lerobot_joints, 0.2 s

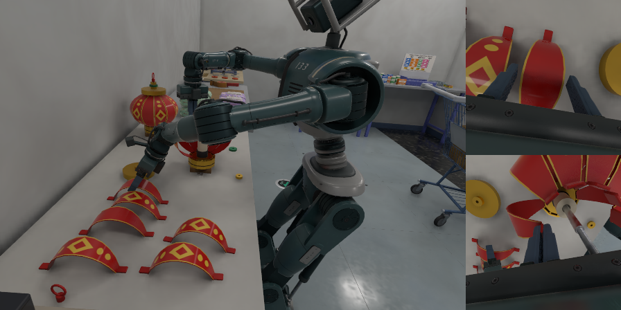R joints 92 43 -89 103 -89 91 121, 459 -176 1000, 0 0 -100, -88 -48 0, 3. L joints 80 17 -108 74 54 -55 75, 607 74 833, 50 0 -87, -1 -100 0, 76. Torso joints 419. Base. Camera 322 871 1319, -3 -91 -41, -100 0 8
{"right_j1.pos": 91.6, "right_j2.pos": 42.9, "right_j3.pos": -89.5, "right_j4.pos": 102.8, "right_j5.pos": -88.7, "right_j6.pos": 91.2, "right_j7.pos": 121.1, "right_grip.pos": 2, "left_j1.pos": 79.6, "left_j2.pos": 17.1, "left_j3.pos": -108.5, "left_j4.pos": 74.0, "left_j5.pos": 54.1, "left_j6.pos": -54.6, "left_j7.pos": 74.6, "left_grip.pos": 69, "t1.pos": 418.7, "forward.pos": 0.0, "left.pos": 0.0, "turn_left.pos": 0.0}

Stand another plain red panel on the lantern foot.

{"right_j1.pos": 91.6, "right_j2.pos": 42.9, "right_j3.pos": -89.5, "right_j4.pos": 102.8, "right_j5.pos": -88.7, "right_j6.pos": 91.2, "right_j7.pos": 121.1, "right_grip.pos": 16, "left_j1.pos": 79.6, "left_j2.pos": 17.0, "left_j3.pos": -108.4, "left_j4.pos": 73.9, "left_j5.pos": 54.0, "left_j6.pos": -54.8, "left_j7.pos": 74.9, "left_grip.pos": 54, "t1.pos": 418.7, "forward.pos": 0.0, "left.pos": -0.1, "turn_left.pos": 0.0}
